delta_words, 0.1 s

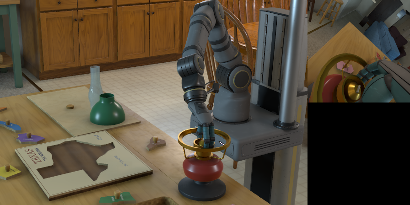R 143 574 1262, -1 100 1, 24 1 -97, 51, tips 12 6 104, 18 70 105, 3 69 105. Base. Camera 720, 0 34 94, 100 -1 0

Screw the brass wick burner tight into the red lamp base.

R right 1 away 1 cw 28 close 15t503520498i499486498m500493499 B500500500
